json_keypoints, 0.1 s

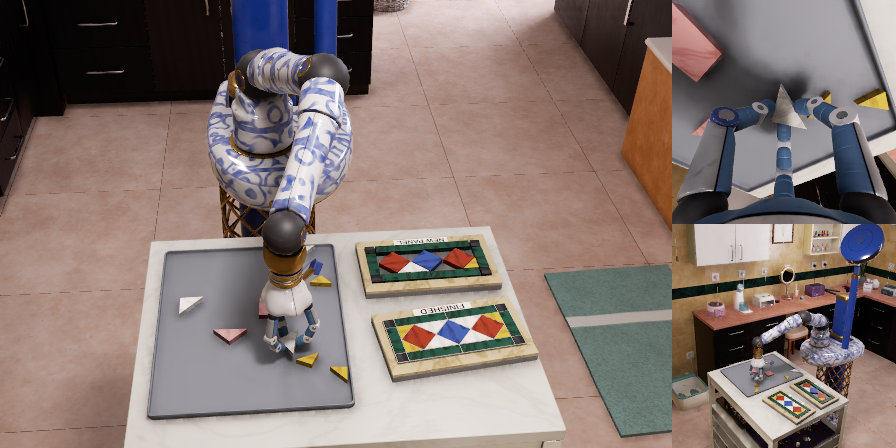R 628 38 857, 0 0 -100, 94 35 0, 24, tips 0 -19 147, 19 11 146, -17 10 147. Base. Camera 1767 33 2001, -79 6 -61, 7 100 1
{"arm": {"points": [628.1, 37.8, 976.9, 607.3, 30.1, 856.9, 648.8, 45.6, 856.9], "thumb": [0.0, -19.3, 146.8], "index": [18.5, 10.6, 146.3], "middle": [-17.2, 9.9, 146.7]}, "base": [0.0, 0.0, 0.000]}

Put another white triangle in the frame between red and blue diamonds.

{"arm": {"points": [613.9, 61.9, 988.6, 599.6, 58.2, 868.6, 628.1, 65.8, 868.6], "thumb": [0.0, -15.6, 145.5], "index": [13.7, 7.8, 144.3], "middle": [-12.7, 7.2, 144.6]}, "base": [0.0, 0.1, 0.000]}
